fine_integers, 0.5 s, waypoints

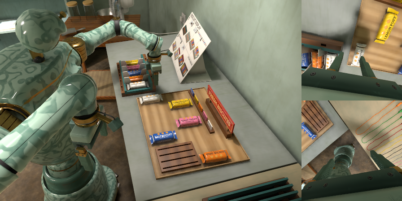R 370 -244 314, 0 0 -100, 0 -100 0, 110. L 428 361 118, 0 0 -100, 38 -93 0, 49. Base. Camera 610 -602 838, -16 73 -66, 98 18 -3
36990,-24385,31419,31403,4,-3,11000,42822,36091,11844,30798,6005,-1,4936,0,0,0

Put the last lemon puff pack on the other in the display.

37039,-24393,31391,31413,3,-15,11000,57630,30022,7752,30753,5857,-2,4936,-3,5,3
